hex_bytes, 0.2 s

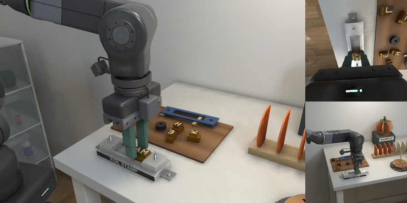R -43 306 437, 0 100 0, 58 0 81, 25. Camera 1144, -2 43 90, 100 4 0

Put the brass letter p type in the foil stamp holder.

81582D716800800800BC7
